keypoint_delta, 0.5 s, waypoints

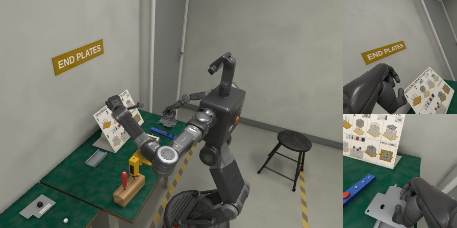R 50 1097 1645, -18 87 -45, -93 0 37, 15, tips 17 25 107, 17 68 108, 6 43 74, -10 40 66, -22 39 60. L -241 691 1121, -11 75 65, 49 61 -62, 7, tips 18 -31 106, 18 -63 108, 6 -44 74, -10 -40 66, -21 -39 60. Base. Camera 1138, 4 54 84, 100 -7 0

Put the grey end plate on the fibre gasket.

R500527502497499501505499497i500500500m500500499r500500500l500500500 L501500500t500500500i500501500m500500500r500501499l500500500 B500500500
